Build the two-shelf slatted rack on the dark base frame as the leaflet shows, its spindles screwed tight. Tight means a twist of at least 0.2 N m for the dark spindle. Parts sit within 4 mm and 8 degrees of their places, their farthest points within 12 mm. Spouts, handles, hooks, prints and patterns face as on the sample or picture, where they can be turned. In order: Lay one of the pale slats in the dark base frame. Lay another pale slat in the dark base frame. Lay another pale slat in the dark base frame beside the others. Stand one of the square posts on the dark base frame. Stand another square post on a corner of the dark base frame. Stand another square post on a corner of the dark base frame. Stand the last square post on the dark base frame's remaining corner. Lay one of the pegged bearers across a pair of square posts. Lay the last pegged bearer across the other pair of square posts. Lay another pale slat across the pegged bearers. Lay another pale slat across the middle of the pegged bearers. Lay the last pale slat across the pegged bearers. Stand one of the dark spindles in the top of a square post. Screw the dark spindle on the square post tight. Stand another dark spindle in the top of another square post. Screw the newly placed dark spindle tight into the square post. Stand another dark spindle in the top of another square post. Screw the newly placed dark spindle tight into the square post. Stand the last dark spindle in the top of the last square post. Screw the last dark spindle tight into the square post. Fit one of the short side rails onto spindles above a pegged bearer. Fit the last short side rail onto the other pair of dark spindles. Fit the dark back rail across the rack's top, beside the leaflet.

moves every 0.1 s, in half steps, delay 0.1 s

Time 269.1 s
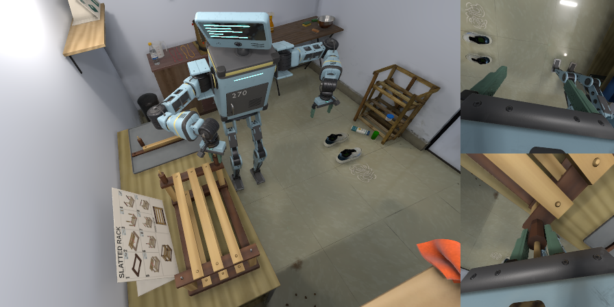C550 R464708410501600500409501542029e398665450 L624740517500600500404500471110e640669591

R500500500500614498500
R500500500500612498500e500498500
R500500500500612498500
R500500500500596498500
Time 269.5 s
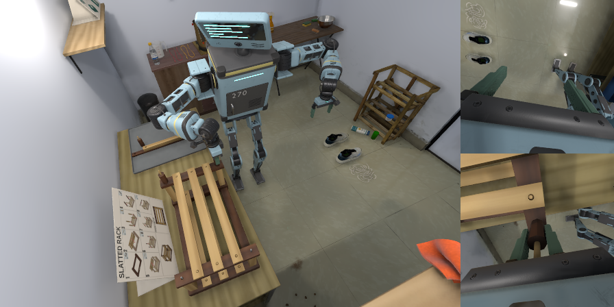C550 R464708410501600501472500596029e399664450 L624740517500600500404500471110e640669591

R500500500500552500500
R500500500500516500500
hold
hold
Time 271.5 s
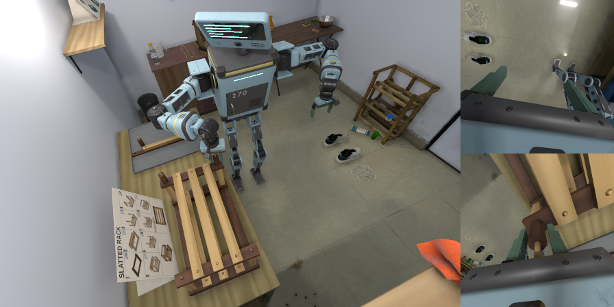C550 R464708410502600501401502484038e398665450 L624740517500600500404500471110e640669591

R500500500498388500500
R500500500500388500500e500496500
R500500500500388502500
R500500500498386500500
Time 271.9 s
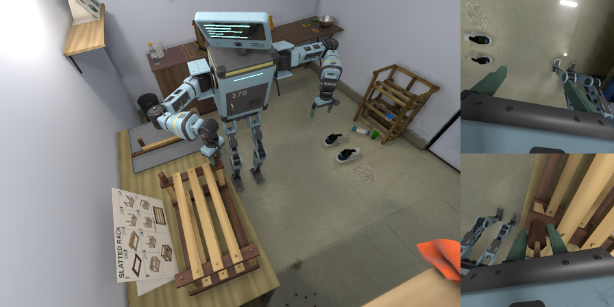C550 R464708410502600501446502416038e398665450 L624740517500600500404500471110e640669591

R500500500500386500500
R500500500500386500500
R500500500498388500500e500496500
R500500500498388500500
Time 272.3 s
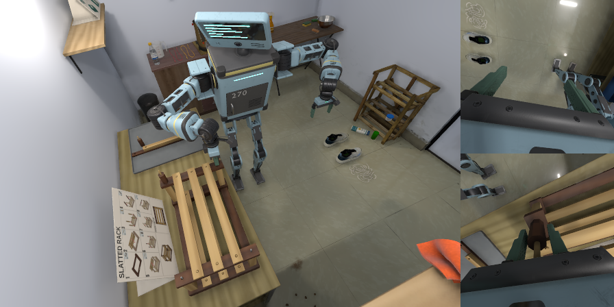C550 R464708410502600501528501404038e399665450 L624740517500600500404500471110e640669591

R500500500498386500500
R500502500500386502500
R500500500500388502500e502496498
R500500500500388500500
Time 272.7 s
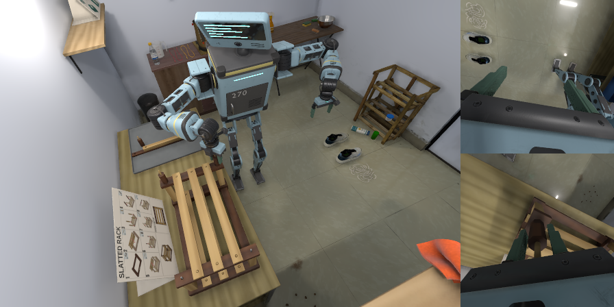C550 R464709410501600501594499467038e399665450 L624740517500600500404500471110e640669591

R500500500498388500500
R500500500498388500500
R500500500500404500487
R500500500500448500500
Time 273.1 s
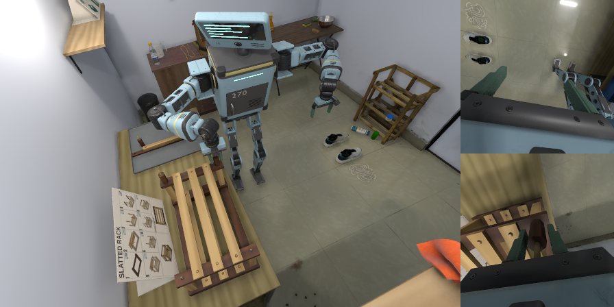C550 R464708410501600500592499539038e399665450 L624740517500600500404500471110e640669591

R500500500500484500500e500492500
hold
R500500500500518500500
R500500500500562500500
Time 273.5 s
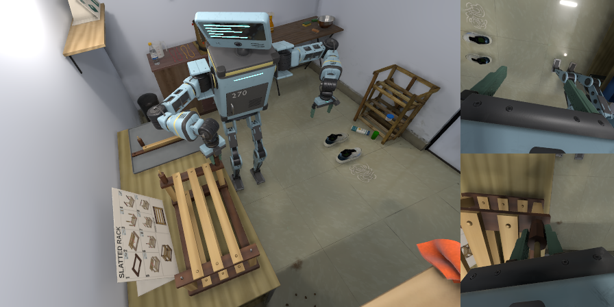C550 R464708410501600501581499558029e398665450 L624740517500600500404500471110e640669591

R500500500500598500500
R500500500500610500500
R500500500500612498500e500496500
R500500500500614498500
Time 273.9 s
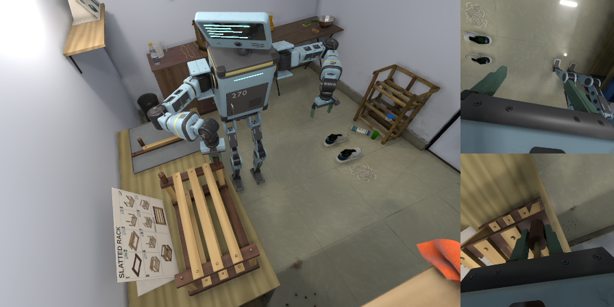C550 R464708410501600501600499502029e399666450 L624740517500600500404500471110e640669591

R500500500500612498500
R500500500500612498500e500498500
R500500500500614498500
R500500500500614498500
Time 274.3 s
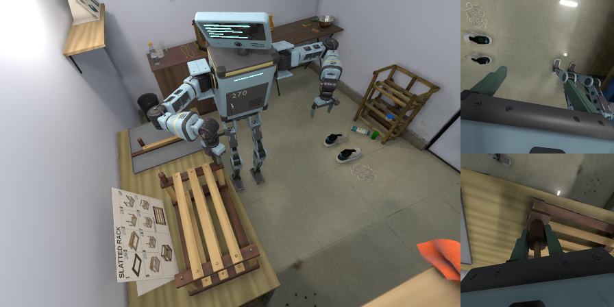C550 R464708410501600501568500427029e398665450 L624740517500600500404500471110e640669591

R500500500500612498500e500498500
R500500500500614498500
R500500500500614498500
R500500500500612500500e500498500
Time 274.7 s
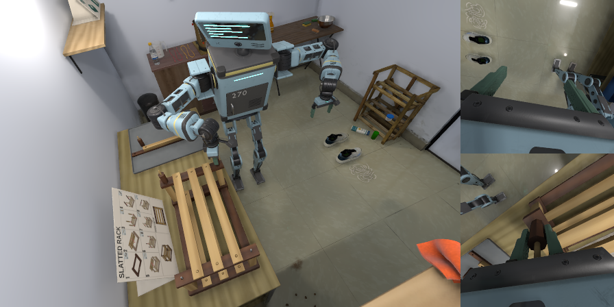C550 R464708410501600501490501401029e398665450 L624740517500600500404500471110e640669591

R500500500500614500500
R500500500500614500500
R500500500500614500500e500496500
R500500500500614500500
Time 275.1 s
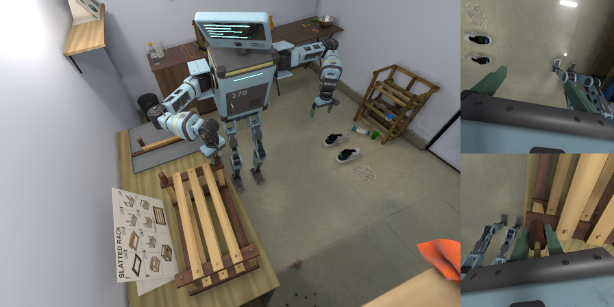C550 R464709410501600501413501450029e398665450 L624740517500600500404500471110e640669591

R500500500500614500500
R500500500500612500500
R500500500500612500500e498496500
R500500500500614500500
